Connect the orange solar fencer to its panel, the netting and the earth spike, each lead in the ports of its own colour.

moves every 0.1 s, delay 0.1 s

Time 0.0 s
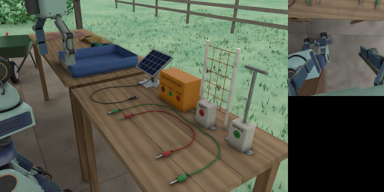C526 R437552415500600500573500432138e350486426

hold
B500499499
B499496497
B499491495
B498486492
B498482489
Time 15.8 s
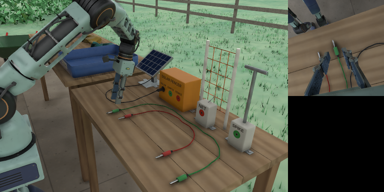C526 R471623494478597488455501589042e467520425

hold
hold
R501507499500498500489
R501514499500496500500
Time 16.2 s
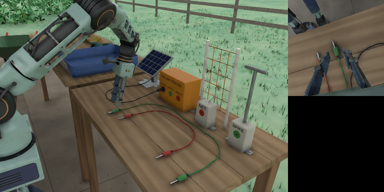C526 R471623494478597488454501589042e467520425

R501519500500496500500
R501519500
R501516500500499499500
R500512500
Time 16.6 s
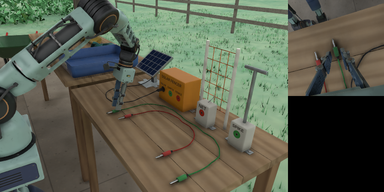C526 R471631494479597487451501587031e469524427

R500507500
R500504500
hold
hold
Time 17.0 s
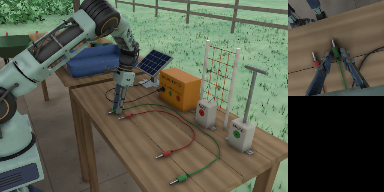C526 R471634494480597487450501587031e469525427

hold
R500501499
hold
R500501500
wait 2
R500501500500500501469
hold
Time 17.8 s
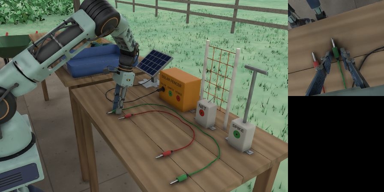C526 R471634494480597487450501587031e469525427

R500501500500500500500
hold
hold
hold
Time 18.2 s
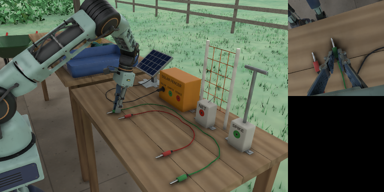C526 R471634494480597487450501587014e469525428

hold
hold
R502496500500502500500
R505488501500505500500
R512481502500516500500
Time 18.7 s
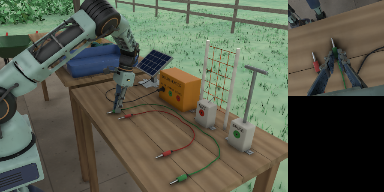C526 R472633494479597487452501588013e469524427

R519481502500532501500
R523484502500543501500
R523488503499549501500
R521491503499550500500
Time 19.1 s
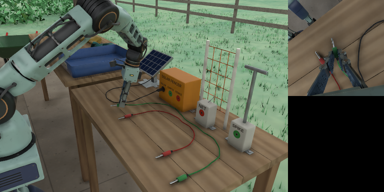C526 R479626494475597497491501600015e469520422

R520493503500550500500
R520494502500550500500
R519496502499550500500
R518497503499551500500
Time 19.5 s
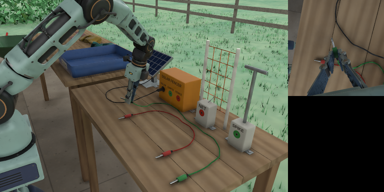C526 R487623495480597516561500579014e465513417

R517497503500550500500
R518497503500551500500
R519498503499551500500
R519499504499550500500
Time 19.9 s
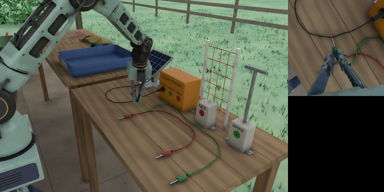C526 R495621497496596526599500515013e457506418

R521499505499551499500
R523499506499551499500
R525499508499550499500
R528499508499540499500
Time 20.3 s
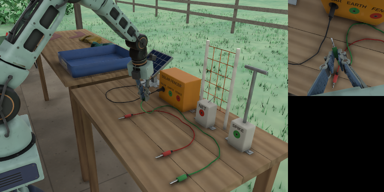C526 R505620499517596521577500436013e444505433

R532499510499526499500
R530501509500514500500
R521502507500505500500
R512501504
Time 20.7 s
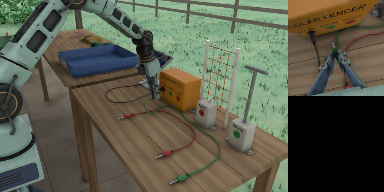C526 R517620503523596513551499414013e446511440

hold
hold
hold
hold
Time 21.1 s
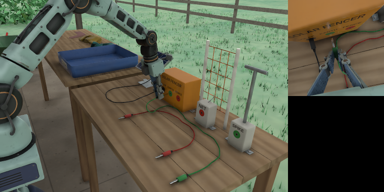C526 R520620504524596513551499414013e447513441

R500499501499500502500
R500499501498500504500
R500500501497500506500
R500500501497500505500
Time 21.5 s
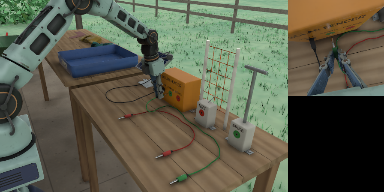C526 R520620504520597511550499414013e449516442

R501499500498500503500
R500499500
hold
hold
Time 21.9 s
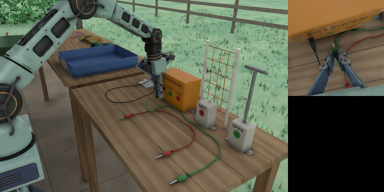C526 R520619504516598509550499414013e451517442

hold
R502500501
R504501502
R505501503
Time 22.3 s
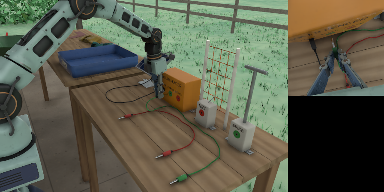C526 R520619505516598509550499414013e451518443

R506500503
R505500503
R505500503
R505500503
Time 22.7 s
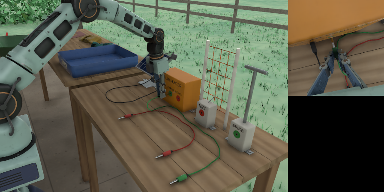C526 R523619506516598509550499414013e453520444

R505500503
R505500503
R505501503
R505500503
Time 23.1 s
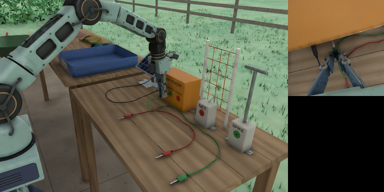C526 R525619507516598508550499414013e454523444

R505501503
R506501503
R506501503
R506501504
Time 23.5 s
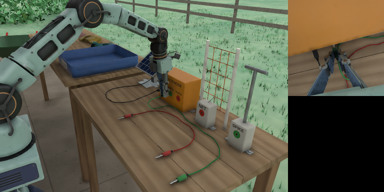C526 R526619508516598508550499414013e455525445

R507501504
R508501505
R509501505
R509501505
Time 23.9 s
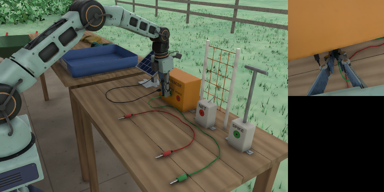C526 R528619510516598508550499414013e457528446

R509501505
R509501505
R509501505
R510501506
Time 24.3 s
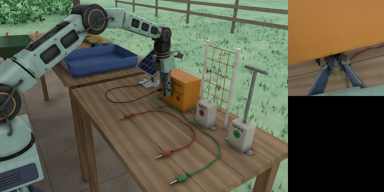C526 R529619510515599507551499414013e458530447

hold
hold
R504501502
R499501499
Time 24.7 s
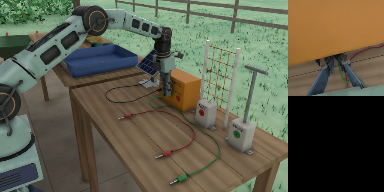C526 R529619510515599508550499414013e458530447

R498501499
hold
R499500499
hold
R499500499500500500528
hold
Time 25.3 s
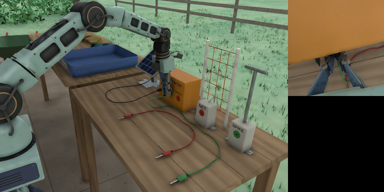C526 R529619510516598509551499414013e457528446

hold
hold
hold
hold
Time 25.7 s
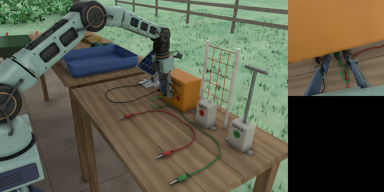C526 R529619510516598509551499414042e457527446

R499499499
R494493496500499500500
R488486493500495500500
R480483488501480500500
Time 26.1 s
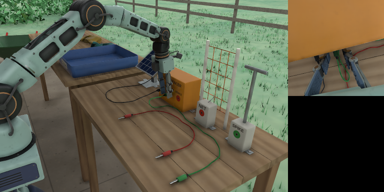C526 R527618509516598509552499414042e455523444

R476486484501464500500
R476490483501455500500
R478494486502452500500
R480496487502451500500
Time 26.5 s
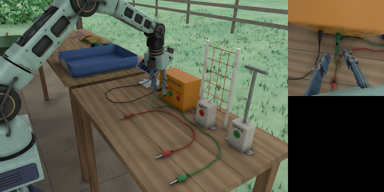C526 R517613502510598517588499453042e455511431

R481497487502451500500
R482498488502450501500
R483499489501451501500
R483500489501451501500
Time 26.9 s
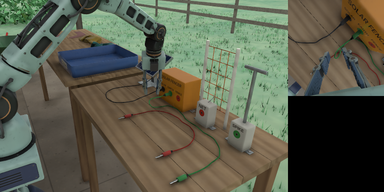C526 R509612497496598520597499524042e460510421

R482501489502451501500
R482503489502451501500
R482503489501451501500
R481504489501451501500
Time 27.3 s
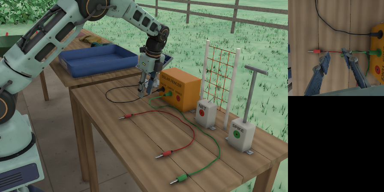C526 R501613492482598512556500583042e466514418

R480505488501451501500
R478507486500452501500
R477509487500455501500
R477514487500464501500
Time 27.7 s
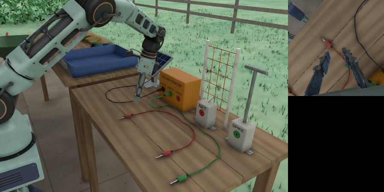C526 R493615486477597496487501599042e468517418

R480517487500476501500
R486516491500487500500
R493513496
R497508499
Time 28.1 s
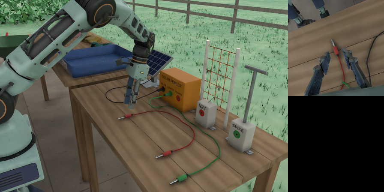C526 R485622482479597489457501590042e468517418

hold
hold
hold
R501507500500496500489
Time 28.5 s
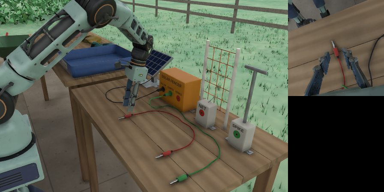C526 R485623482479597489457501590042e468517418

R502514500500493500500
R501519500500493500500
R500519500500495500500
R500516499
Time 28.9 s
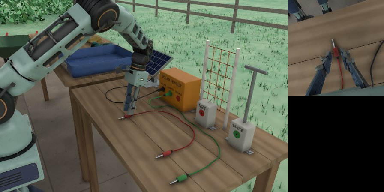C526 R486631482480597486449501586031e470521420

R500511500500499500500
R500507500
R500504500
hold
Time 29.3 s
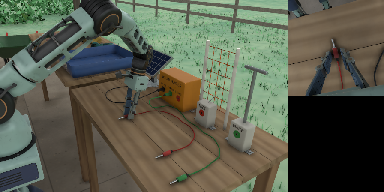C526 R486634482480597486448501585031e471523421

hold
R500501500500500500469
hold
hold
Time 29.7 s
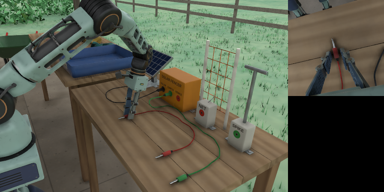C526 R486634482480597486448501585022e471523421

hold
hold
hold
R500495500500502500500
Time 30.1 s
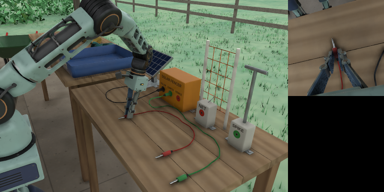C526 R486634482480597486448501585013e471523421

R501486500500505500500
R501476499500516500500
R502471497499533501500
R507474496499545501500
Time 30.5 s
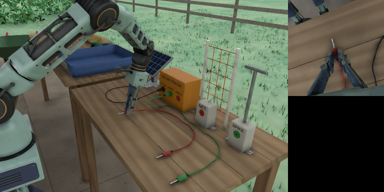C526 R486625481477597492472501596013e468517417

R514481495499549501500
R518489496500549501500
R521495498500550501500
R521499500500551501500
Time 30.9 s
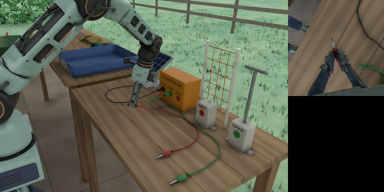C526 R493620480477597511544500590013e464510410

R520500502499551500500
R520500502499551500500
R519500503500550500500
R519500503500551500500
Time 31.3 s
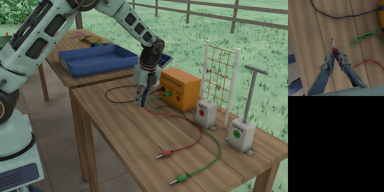C526 R502620480491596525594500534013e458504410

R518500504499550500500
R520500505499551499500
R521500506499552499500
R523500507499551499500
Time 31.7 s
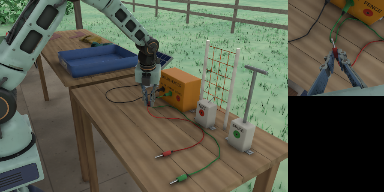C526 R510619483511596525592500460013e450501418

R526501510499550499500
R528502512499541499500
R530502514499526499500
R528502514499514500500
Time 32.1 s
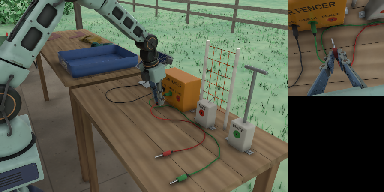C526 R520619487523596515557499418013e446504430

R521503511
R512502506
R504500502501500499500
hold
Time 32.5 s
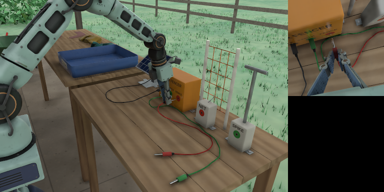C526 R528620491524596513550499414013e450511436

hold
hold
R501500501
R503500502
R504500503
